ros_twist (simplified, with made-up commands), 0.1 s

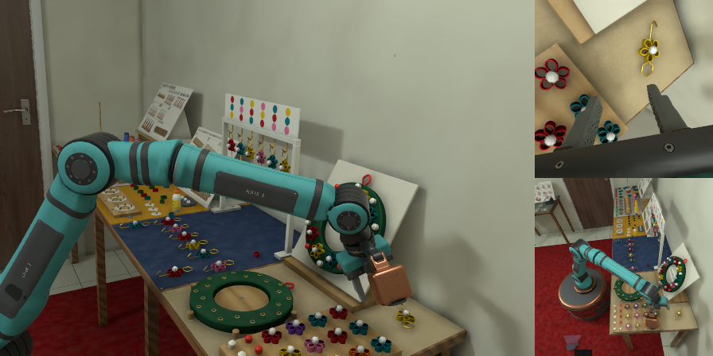R 808 -544 107, 42 -9 -90, 85 -31 43, 56. Base. Camera 91 -1139 601, 54 80 -26, 84 -54 6

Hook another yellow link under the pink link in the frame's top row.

twist: {linear: {x: 0.159, y: -0.070, z: -0.059}, angular: {x: 0.47, y: 0.35, z: -0.45}}
gripper: {position: 0.056}
cmd_vel: {linear: {x: 0.000, y: 0.000}, angular: {z: 0.00}}
